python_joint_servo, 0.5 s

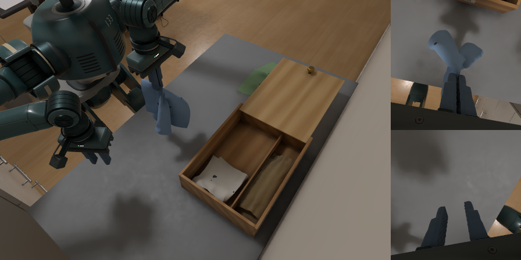R joints 123 61 -109 117 -72 92 110, 386 -261 145, 0 0 -100, -84 -55 0, 28. L joints 123 8 -93 83 -59 95 77, 406 -29 248, 1 0 -100, 2 -100 0, 2. Torso joints 258. Base. Camera 833 -355 739, -40 43 -80, 79 62 -6
right.servo_j([2.140, 1.068, -1.905, 2.041, -1.250, 1.604, 1.925])
right.gripper.move(0.028)
left.servo_j([2.140, 0.147, -1.632, 1.453, -1.025, 1.659, 1.336])
left.gripper.move(0.002)
torso.move(0.258)
base.move(0.000, 0.000, 0.000)

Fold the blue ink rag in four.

right.servo_j([2.136, 1.080, -1.886, 2.070, -1.248, 1.615, 1.814])
left.servo_j([2.159, 0.184, -1.610, 1.526, -0.992, 1.667, 1.375])
